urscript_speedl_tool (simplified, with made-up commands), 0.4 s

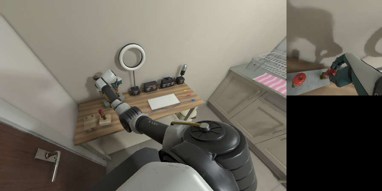R -229 550 596, -2 100 2, -1 -2 100, 15, tips 15 31 124, 24 62 126, 6 61 124, -10 43 56, -22 42 51. Base. Head -36 47. Camera 697, 0 74 68, 100 0 0

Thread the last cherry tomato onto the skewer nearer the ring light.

speedl(in_tool([0.000, 0.002, 0.016, 0.00, 0.00, 0.00]), a=5)
rq_move(253)
set_thumb([0.000, 0.000, 0.000])
set_index([0.001, 0.004, 0.002])
set_middle([0.000, -0.003, -0.001])
set_ring([0.000, 0.000, 0.000])
set_little([0.000, 0.000, 0.000])
set_base([0.000, 0.000, 0.000])
set_head([0.00, 0.00])
